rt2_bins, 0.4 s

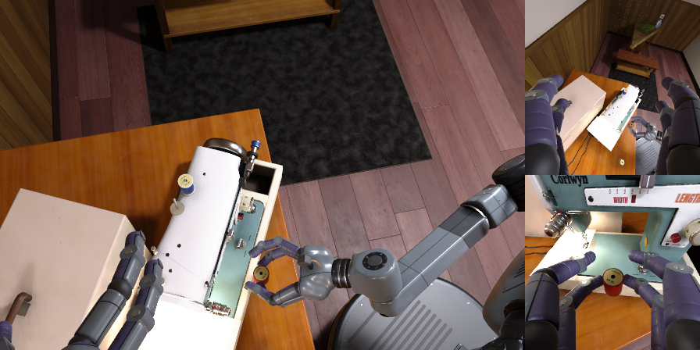R 481 283 157, 72 53 -45, 59 -80 0, 51, tips 22 -35 176, 22 35 176, -22 25 174, -22 -23 174. L 520 540 717, 73 -44 -53, -42 -89 16, 151, tips 22 88 176, 22 -88 176, -22 -88 176, -22 88 176. Camera 301 485 1254, 28 -31 -91, -72 -69 2

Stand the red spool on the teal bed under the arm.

0 129 129 123 129 126 125 169 128 128 128 128 128 128 128 128 128 128 128 128 128 128 128 128 128 128 0 128 128 128 128 128 128 128 128 128 128 128 128
